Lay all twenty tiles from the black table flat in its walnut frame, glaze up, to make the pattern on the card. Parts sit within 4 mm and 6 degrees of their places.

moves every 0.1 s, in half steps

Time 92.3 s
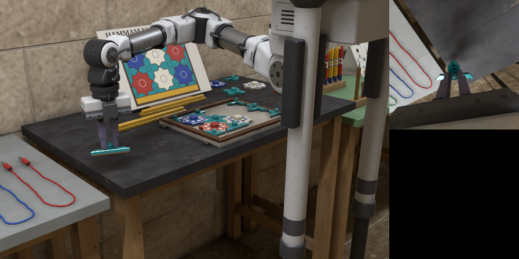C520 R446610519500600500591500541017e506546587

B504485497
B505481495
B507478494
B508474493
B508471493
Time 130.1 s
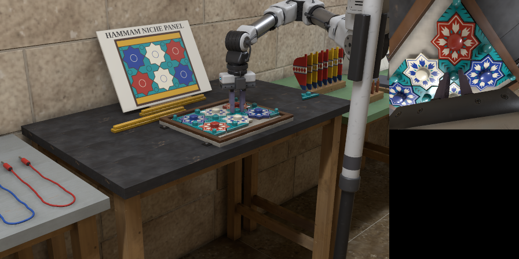C520 R535621620501600500598499519021e597542682

hold
hold
hold
R502496501
R503478503
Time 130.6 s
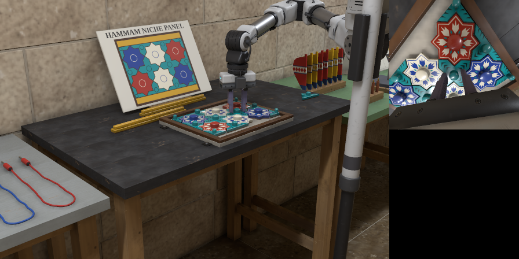C520 R535620620501600500598499519032e597542682

R512458508
R538460530500498500500
R565474550e597494525
R578486561500498500500
R582494562500496500500
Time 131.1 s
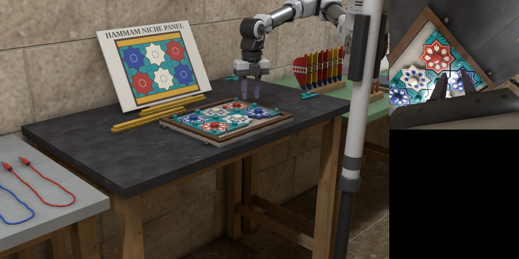C520 R549613631500600500598500520032e616539686

R582498562
R581498564500498500500
R581500564501498498500
R582500562501496498500
R582500562
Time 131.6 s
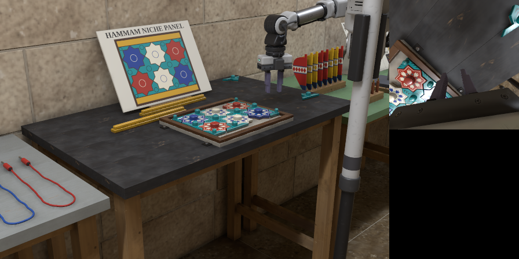C520 R572612649500600500597500523032e651540684

R584502563500498500500
R583502565500498500500
R581502564501496498500
R582504562
R580508562501498498500
